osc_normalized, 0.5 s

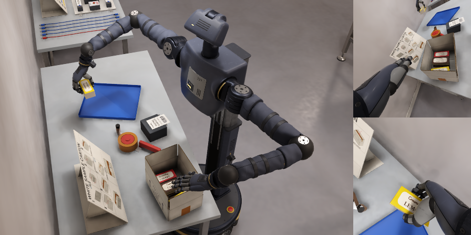R 447 -517 263, -24 13 -96, 96 -11 -26, 51, tips 16 13 124, 21 79 125, 4 79 125, -12 78 122, -27 75 110. L 401 390 341, 0 0 -100, -50 87 0, 30, tips 55 -104 74, 27 -144 97, 4 -153 102, -17 -144 98, -40 -122 85. Base. Camera 1007 1023 1648, -43 -56 -71, -81 59 2

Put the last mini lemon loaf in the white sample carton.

[0.242, 0.723, 0.011, -0.005, -0.004, 0.358, 0.25, -0.004, 0.008, -0.004, 0.000, 0.000, 0.000, 0.000, 0.000, 0.000, -0.007, -0.004, 0.001, 0.000, 0.000, 0.000, 0.000, 0.000, 0.000, 0.000, 0.000, 0.000, 0.38, 0.000, 0.000, 0.000, 0.000, 0.000, 0.000, 0.000, 0.000, 0.000, 0.000, 0.000, 0.000, 0.000, 0.000, 0.000, 0.000, 0.000, 0.000]
